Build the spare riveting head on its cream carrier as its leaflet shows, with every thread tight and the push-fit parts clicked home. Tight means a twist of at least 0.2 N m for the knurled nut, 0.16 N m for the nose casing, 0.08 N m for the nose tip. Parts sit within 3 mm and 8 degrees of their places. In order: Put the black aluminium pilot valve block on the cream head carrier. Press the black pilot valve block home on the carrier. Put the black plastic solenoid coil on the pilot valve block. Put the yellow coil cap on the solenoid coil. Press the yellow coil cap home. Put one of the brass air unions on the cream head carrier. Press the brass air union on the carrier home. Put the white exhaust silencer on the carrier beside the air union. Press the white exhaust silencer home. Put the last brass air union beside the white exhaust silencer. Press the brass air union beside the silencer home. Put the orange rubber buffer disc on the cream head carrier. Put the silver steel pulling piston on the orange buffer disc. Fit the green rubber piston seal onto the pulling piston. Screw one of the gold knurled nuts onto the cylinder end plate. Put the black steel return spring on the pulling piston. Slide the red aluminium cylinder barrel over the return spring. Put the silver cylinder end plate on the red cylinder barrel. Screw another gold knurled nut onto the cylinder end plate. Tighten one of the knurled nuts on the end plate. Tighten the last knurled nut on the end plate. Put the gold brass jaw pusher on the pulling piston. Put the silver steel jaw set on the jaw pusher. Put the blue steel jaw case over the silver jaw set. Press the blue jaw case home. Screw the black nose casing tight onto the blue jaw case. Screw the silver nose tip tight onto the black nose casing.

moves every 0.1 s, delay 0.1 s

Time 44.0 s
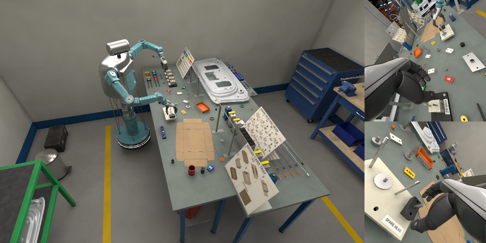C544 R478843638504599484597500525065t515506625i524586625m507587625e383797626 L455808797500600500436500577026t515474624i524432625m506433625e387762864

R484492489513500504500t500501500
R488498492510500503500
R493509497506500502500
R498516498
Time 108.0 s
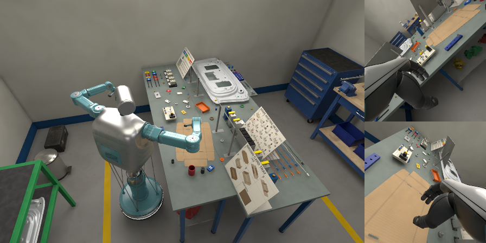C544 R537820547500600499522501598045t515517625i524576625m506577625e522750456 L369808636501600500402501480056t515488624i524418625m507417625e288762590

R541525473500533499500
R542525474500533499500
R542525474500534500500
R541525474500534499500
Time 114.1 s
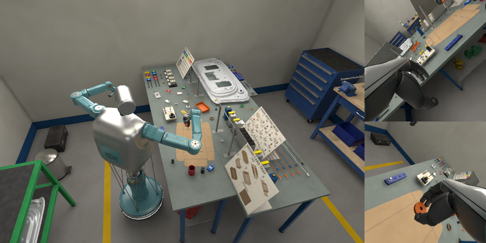C544 R518809560500600499458501591028t516524625i524568625m506567625e527775470 L369808636501600500402501480056t515488624i524418625m507417625e288762590

B501501501
B506504506
B516510516
B527517528
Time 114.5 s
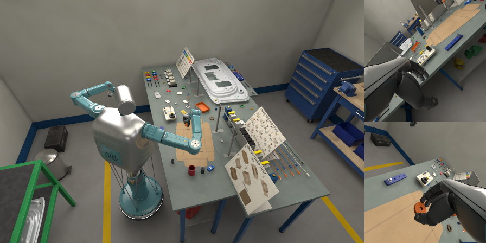C544 R517809563500600500457500590028t516524625i524568625m506567625e528775476 L367808637501600501402501479056t515488624i524418625m507417625e286762591

B537524539
B545530547
B549533552
B550534554
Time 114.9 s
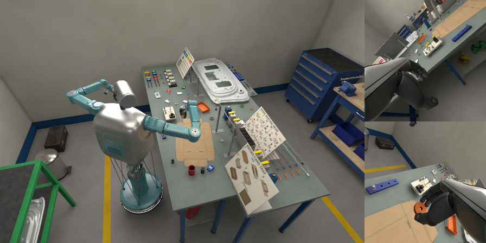C544 R506809598500600499446500584028t516524625i524568625m506567625e528776516 L348808653501600501406501467056t515488624i524418625m507417625e272762597

B549534553
B546531549
B540527542
B532521534
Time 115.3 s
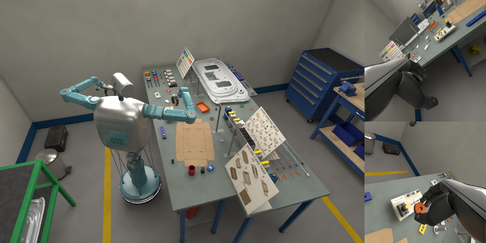C544 R486809640500600499434501575028t516524625i524568625m506567625e521776560 L322809669501600500412501453056t515488624i524418625m507417625e256762602

B522514523
B510506511
Rt499505499m500498500
hold
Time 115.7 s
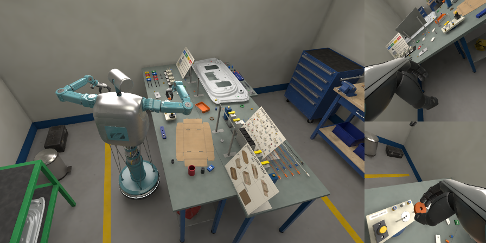C544 R477809655500600499430501571028t516524625i524568625m506567625e518776573 L311809674501600500415501447056t515488624i524418625m507417625e252762603

hold
hold
hold
hold
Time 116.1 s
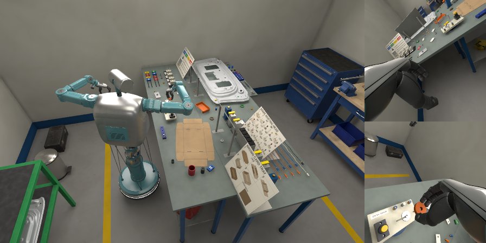C544 R478809654500600499430501571028t515525625i524568625m506567626e518775572 L312809674501600500415501448056t515488624i524418625m507417625e252762603

R500502500500503500500
R499504502500508500500
R499507503500515500500
R499510504500521500500
